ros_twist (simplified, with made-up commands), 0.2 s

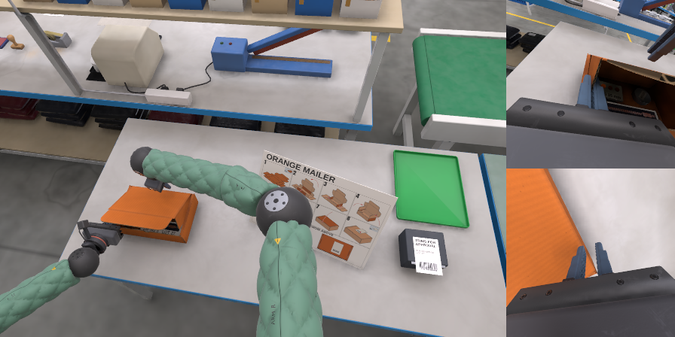R 912 142 121, 20 -3 -98, 93 -31 20, 18. L 807 314 100, 93 -15 -34, -15 -99 2, 2. Base. Camera 343 -228 1125, 53 6 -85, 1 -100 -6

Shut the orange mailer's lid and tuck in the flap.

right_twist: {linear: {x: 0.083, y: 0.087, z: -0.056}, angular: {x: -0.04, y: 0.33, z: 0.48}}
right_gripper: {position: 0.015}
left_twist: {linear: {x: 0.000, y: 0.000, z: 0.000}, angular: {x: 0.00, y: 0.00, z: 0.00}}
left_gripper: {position: 0.000}
cmd_vel: {linear: {x: 0.000, y: 0.000}, angular: {z: 0.00}}
